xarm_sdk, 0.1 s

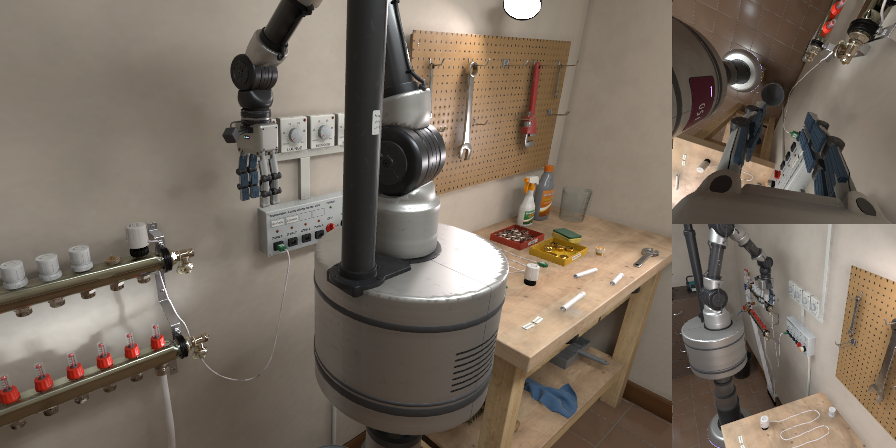R 362 102 401, 0 1 -100, 98 18 0, 58. Camera -477 547 689, 73 -58 -36, -62 -79 2
arm.set_servo_cartesian([362.1, 102.3, 400.5, 179.9, -0.6, 100.4])
arm.set_gripper_position(408)

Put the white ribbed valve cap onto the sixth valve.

arm.set_servo_cartesian([358.0, 46.2, 387.9, 180.0, 0.0, 106.7])
